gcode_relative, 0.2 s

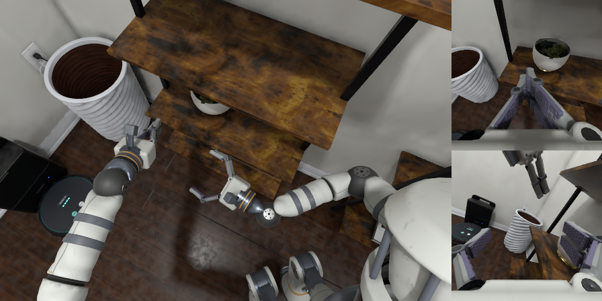R 493 174 122, 80 60 -4, 55 -71 44, 120. L 632 263 200, 74 -44 -52, -50 -87 2, 0. Camera 275 176 831, 34 -12 -93, -31 -95 1

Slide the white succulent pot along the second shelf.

T1 G91 G1 X12.5 Y-12.5 Z-5.3 A0.1 B2.5 C-1.5 S120.0
T2 G91 G1 X7.4 Y-3.9 Z-9.2 A0.0 B-0.1 C0.5 S1.3
